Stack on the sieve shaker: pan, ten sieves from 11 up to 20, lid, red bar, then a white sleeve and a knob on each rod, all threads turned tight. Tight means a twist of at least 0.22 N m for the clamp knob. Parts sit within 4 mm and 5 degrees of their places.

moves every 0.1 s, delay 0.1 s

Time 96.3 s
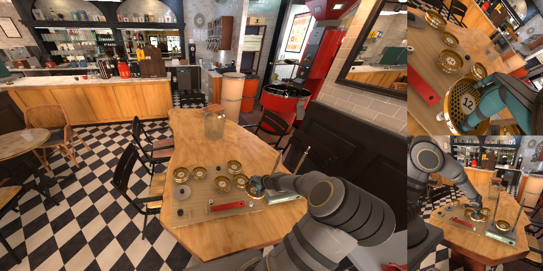C534 R569664366500600501476499597052t506493604i516579607m505537563e563563286

R565495482500509500500
R565496485500509500500
R565496494500509500500
R564496506500508500500
R558496523500507500500
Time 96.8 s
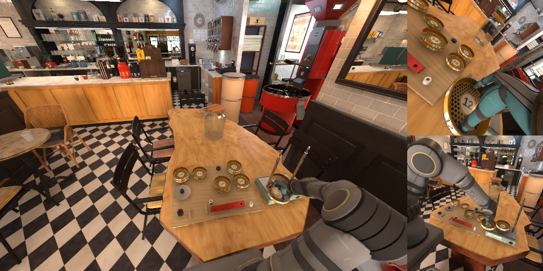C534 R600662360499600500490500599052t506493604i516579607m505537563e570567283

R549497539500505499500
R534498552500503499500
R519499560500502499500
R507500556
R499500545
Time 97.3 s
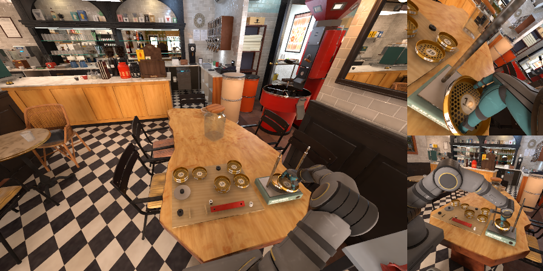C534 R614661380499600500495500600052t506493604i516579607m505537563e575580298

R496500529
R496500515
hold
hold
hold
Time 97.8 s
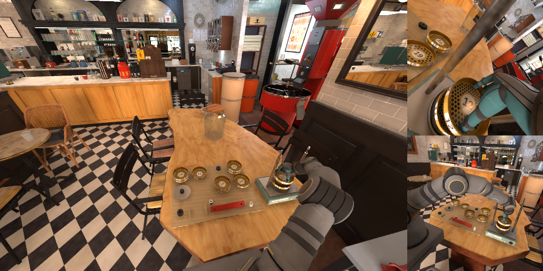C534 R613662387500600500495500600052t506493604i516579607m505537563e575584303

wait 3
R499498501
hold
hold
R499499500
hold
hold
R500506500501500499500
R500512500503500498500
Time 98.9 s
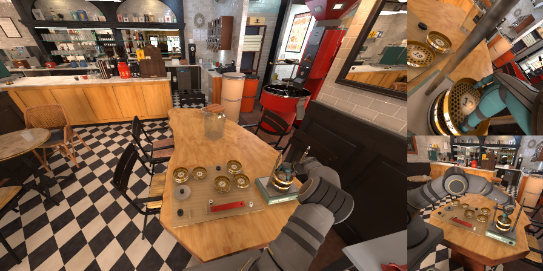C534 R613661387500600500495500600052t506493604i516579607m505537563e575584303

R499514500
R499511501502500498500
R499507501
R500507500
R500506500
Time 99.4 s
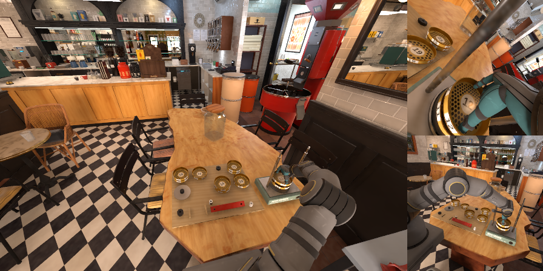C534 R613666388502600503495497600052t506493604i516579607m505537563e576585302

R500505500
R500503500
hold
hold
R500500500t507503501i496501499
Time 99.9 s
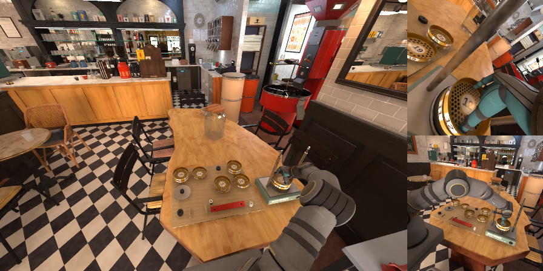C534 R613668388503600503495497600052t506493604i516579607m505537563e577586303

R500499500t507505501i496499499
hold
R500497500i499498499
R500488498t501502499
R501477494t500499500i500501500
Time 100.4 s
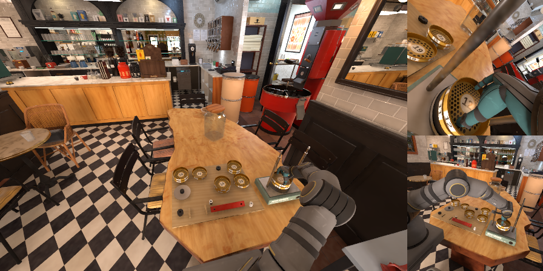C534 R613668387503600503495497600046t513499605i513578605m505537563e577586303

R502475476t501514501i501487501m500500498
R502480457500499500500t500502500i500499500m500500499
R493491441500497500500i500502499
R481499438499495501500m500500501
R463505446499494501500
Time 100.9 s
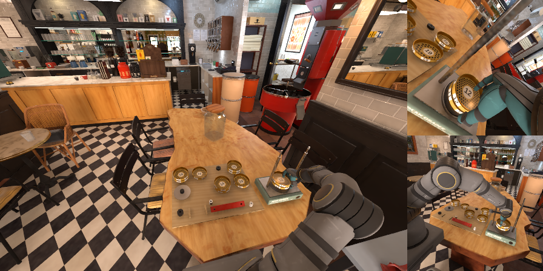C534 R612660370503600504492497600042t513502605i513577605m505537562e575574289

R449507459499493501500i500501500
R438508477499492501500
R433507493499491501500
R431508509499490501500
R432507520499490500500
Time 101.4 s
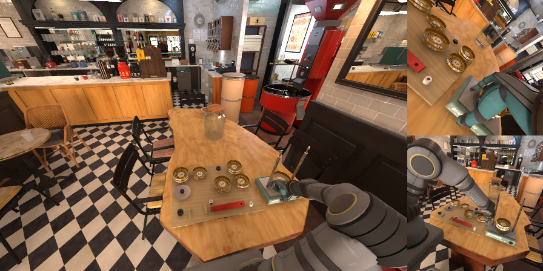C534 R590663360502600503483497598044t513501605i513578605m505537562e570566281

R433508526499490500500
R434507527499490500500
R435507527499489501500
R435507527500489501500
R434507527500489501500
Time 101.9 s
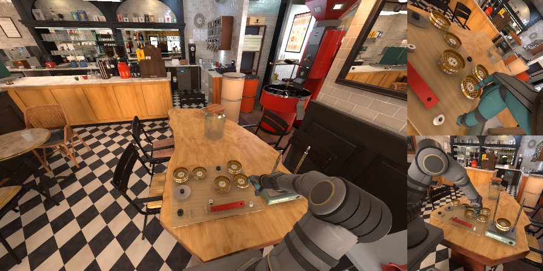C534 R562666370501600502468499595044t513501605i513578605m505537562e565566288

R434507527500489500500
R434507527500489500500
R435507528500489500500
R435507528500489501500
R435507528500489501500
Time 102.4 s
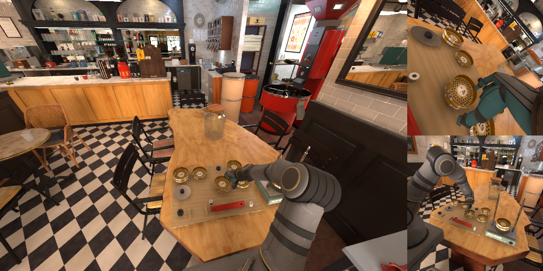C534 R531670383501600501452499587044t513501605i513578605m505537562e555570304

R434507527499489500500
R435507526499490500500
R435507527500490500500
R435507527500491500500
R435507527501491500500
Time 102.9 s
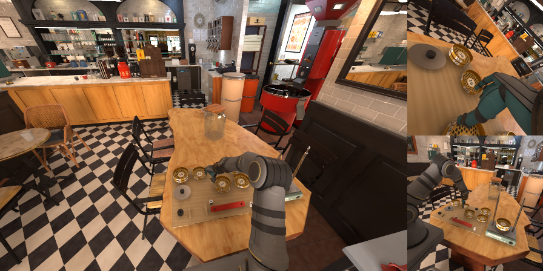C534 R503673394500600500439500579044t513501605i513578605m505537562e539577317

R434507527500492500500
R435507527500492501500
R435507527500493501500
R437507527501494501500
R439507525501495500500
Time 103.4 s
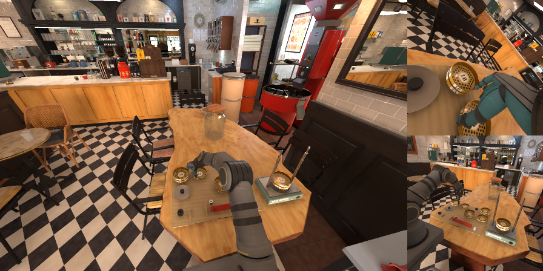C534 R475676406500600499430501571044t513501605i513578605m505537562e520591326

R451507521
R464507515
R481505509
hold
hold
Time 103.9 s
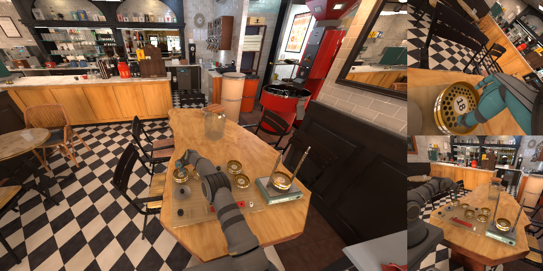C534 R460679412500600500428501569044t513501605i513578605m505537562e510606328

hold
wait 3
R502499500
hold
R502499500
hold
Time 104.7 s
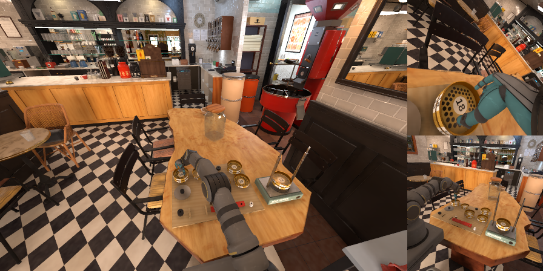C534 R461679412500600500428500570044t513501605i513578605m505537562e510606328

hold
R501507499
R500514498
R500519498
R500516499
R501511499
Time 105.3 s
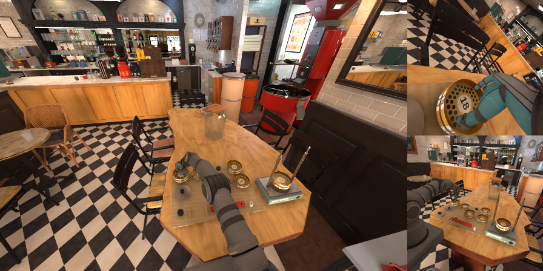C534 R461684411500600500428500569044t513501605i513578605m505537562e510609328

hold
R501501500
hold
hold
Rt498493500i505503501
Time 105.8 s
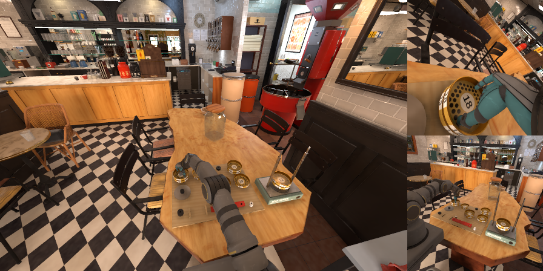C534 R461685411500600500428500570044t513501605i513578605m505537562e510610328

Rt498486498i506512498
Rt498487497i505513497
Rt498488496i503514496
Rt497481492i503517494
Rt496479491
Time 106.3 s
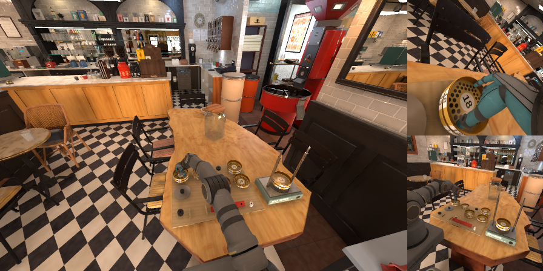C534 R461685411500600500428500570051t511496605i518582606m505537562e510610328

Rt495478490i502517494
Rt494479490i501517494
Rt494479489
Rt493479489i500517494
hold
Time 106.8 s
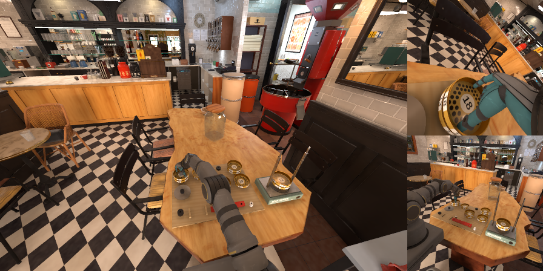C534 R461685412500600500428500570051t507494604i518579606m505537562e510610328

hold
R501489500
R503478498
R513468492500504500500
R526467483500509500500e510441485
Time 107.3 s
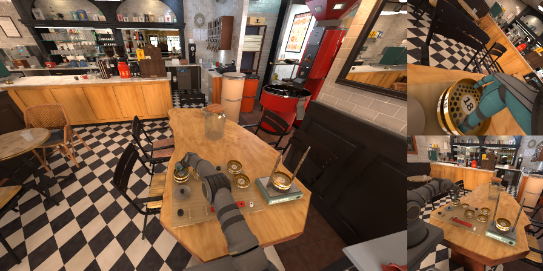C534 R462680411500600500429500570051t505494604i517578606m505537562e511604327

R541475473500515500500e514434479
R550486467500519500500
R555495464499521500500
R556499463499521500500
R556503463499519500500
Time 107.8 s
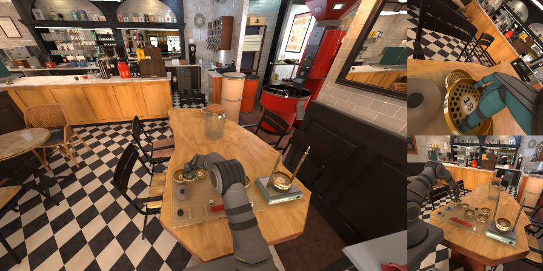C534 R481674398499600500449499586051t505494604i517578606m505537562e519580318

R553510465499517499500
R540526473499512499500
R526540483499507499500
R512544492500503500500
R505536498500501500500
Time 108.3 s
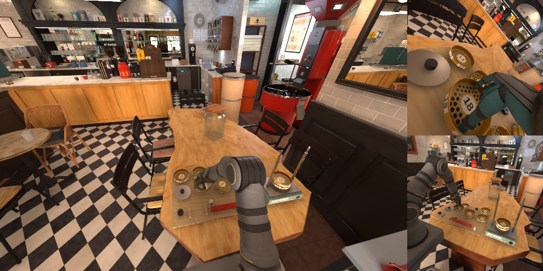C534 R497686387500600500464500593051t505493604i517578606m505537562e529578319

R501520500
R500508500
hold
hold
Rt508502501i497499500
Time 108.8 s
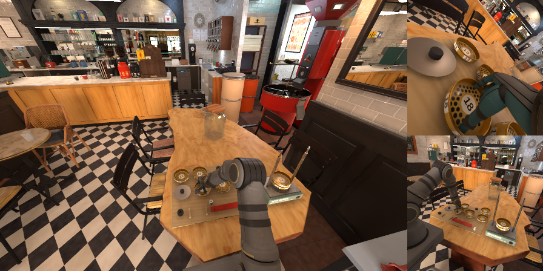C534 R497691387500600501465499593051t505494604i516578606m505537562e531582322

R501500500t508504501
Ri497499500
R501497501t503505500
R499489501
R496481503t500512501i500487500m500500499
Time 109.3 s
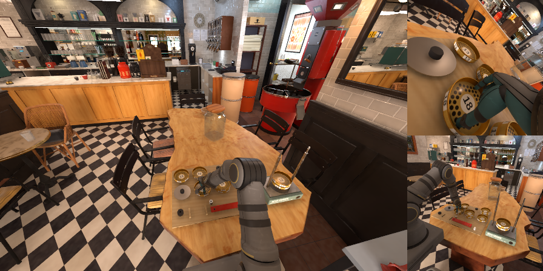C534 R497690387500600500464500593046t513499605i513578606m505537562e531581322

R483478511500498500500t500502500i500500499m500499500
R469481522500496500500i500502500m500499500
R456487530500493500500m500500501
R450491534500492500500i500503500
R449493535500491500500m500501500
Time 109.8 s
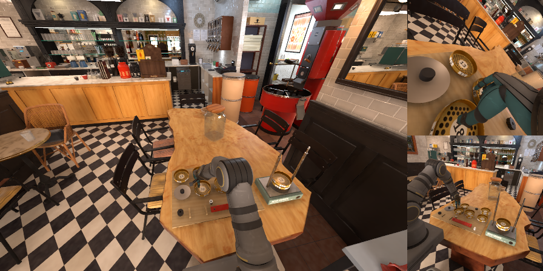C534 R486683395500600500460500592042t513502605i513577606m505536563e521580319

R449494535500491500500
R450496534501492500500
R453498532501494500500
R464505524501496500500
R478510515
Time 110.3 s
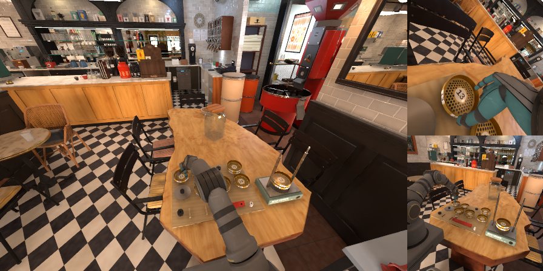C534 R465681409500600499449501586044t513501605i513578605m505537562e505596322

R491510507
hold
R500501501
hold
hold
R502508500
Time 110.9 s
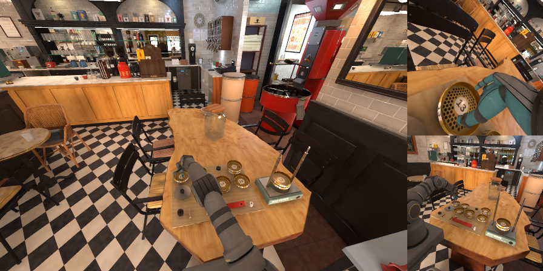C534 R461684412500600500448500586044t513501605i513578605m505537562e502605324

R502515501
R502519500
R501516501
R501510500
R501505500
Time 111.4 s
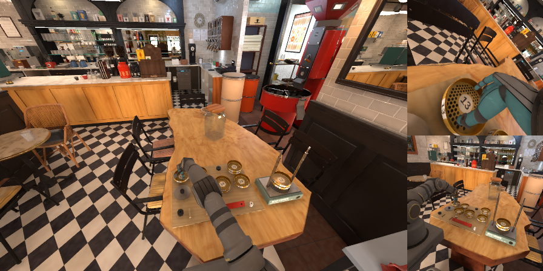C534 R461690412500600500448500586044t513501605i513578605m505537562e502610325

hold
hold
hold
Rt498493500i505504501
Rt497486498i505513498
Ri505514497
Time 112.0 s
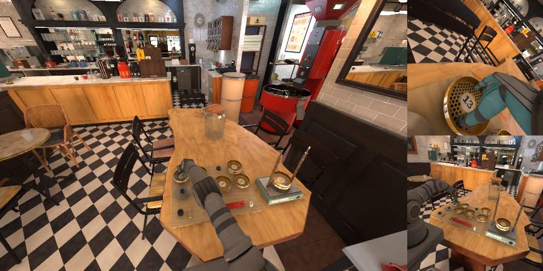C534 R461691412500600500448500586049t512497605i515581606m505537562e502610325

Rt498488496i504517494
Rt497481492i504517494
Rt497478491i504517494
Rt497477490
Rt496478490i501517493
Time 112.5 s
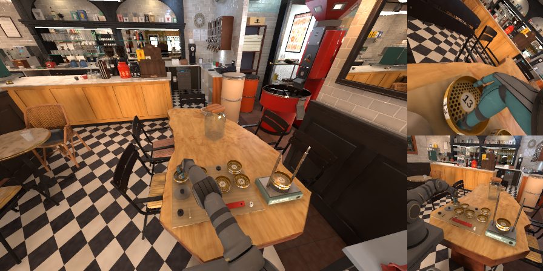C534 R461691412500600500448500586051t510496605i519582606m505537562e502610325

Rt495478489i499517493
Rt494479489i497518494
hold
hold
hold
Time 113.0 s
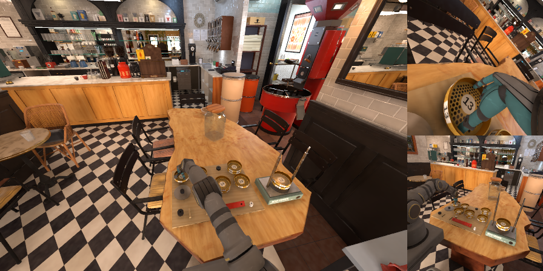C534 R461691412500600500448500586052t505493603i516578606m505537562e502610325

R501488500
R502475500
R507456498
R516448493500501500500
R533454487
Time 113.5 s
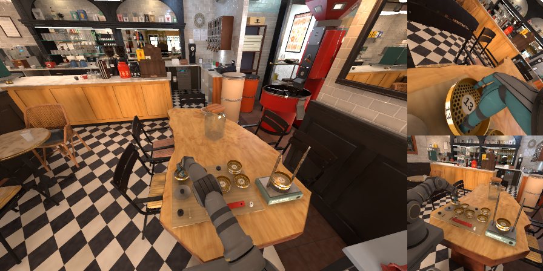C534 R462682411500600500448500586052t505493603i516578606m505537562e503600323

R549467480
R560481476
R564487473
R564490473499499500500
R565490473
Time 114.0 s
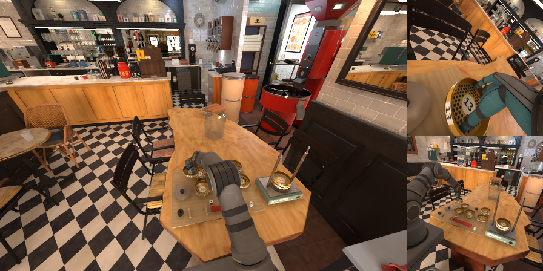C534 R480671404500600501449499586052t505493603i516578606m505537562e515582319

R565491473e548474484
R565491473499499500500e546478481
R565491473e543481479
R565491474499500500500
R565492474499502500500
